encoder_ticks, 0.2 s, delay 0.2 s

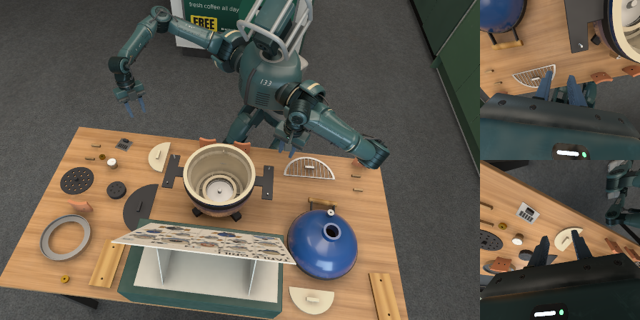R joints 122 51 -123 85 -58 76 -55, 516 -286 915, 5 25 -97, -99 16 -1, 44. L joints 133 80 -93 133 -56 112 -106, 258 303 1000, 1 0 -100, 25 -97 1, 30. Torso joints 258. Base. Camera 851 605 1879, -42 -37 -83, -72 70 5
3439,2631,650,3018,1390,2914,1417,44,3562,2959,990,3559,1409,3325,842,30,258,0,0,2048

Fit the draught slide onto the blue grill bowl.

3384,2680,629,3037,1352,2672,1710,44,3562,2958,990,3558,1410,3326,843,30,258,0,0,2048
